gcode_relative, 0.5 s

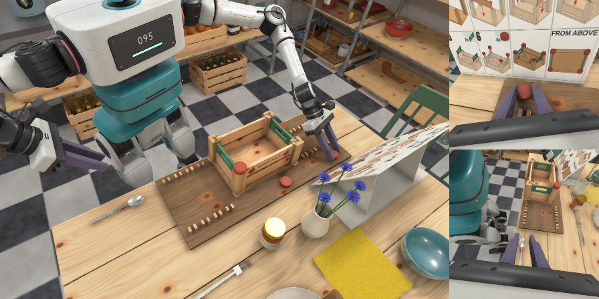R 249 -272 241, 15 55 -82, 96 -27 0, 27. L 655 389 34, 71 -1 -71, -1 -100 0, 40. Base. Camera 774 -357 801, -43 47 -77, 73 68 1

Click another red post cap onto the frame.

T2 G91 G1 X0.0 Y0.3 Z58.2 A0.0 B0.0 C0.0 S29.8
